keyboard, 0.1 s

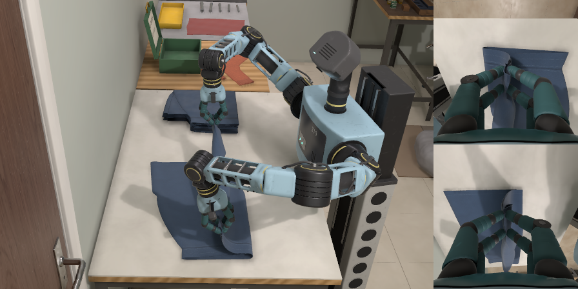R 19 903 1478, 7 100 1, 100 -7 5, 0, tips 18 -9 129, 19 6 128, -19 8 129, -19 -7 129. L 45 1011 1071, 29 96 1, -96 29 -5, 0, tips 19 9 128, 19 -7 129, -19 -9 129, -19 7 128. Base. Camera 1914, 2 56 83, 100 -3 0

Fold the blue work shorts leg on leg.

R> a4 L> a4 l1
